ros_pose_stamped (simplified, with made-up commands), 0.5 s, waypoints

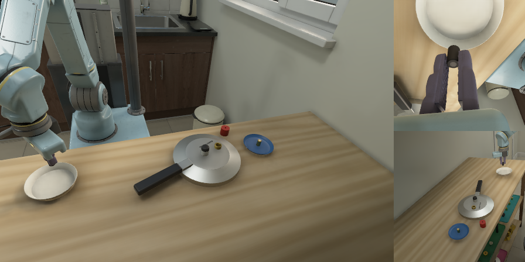R 425 -81 101, -1 0 -100, -84 -55 1, 12. Camera 880 90 509, -70 34 -63, 35 93 10
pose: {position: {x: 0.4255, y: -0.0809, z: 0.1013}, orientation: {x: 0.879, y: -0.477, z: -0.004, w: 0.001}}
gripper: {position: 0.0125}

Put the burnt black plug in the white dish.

pose: {position: {x: 0.4245, y: -0.0991, z: 0.0594}, orientation: {x: 0.870, y: -0.494, z: -0.001, w: 0.004}}
gripper: {position: 0.0000}
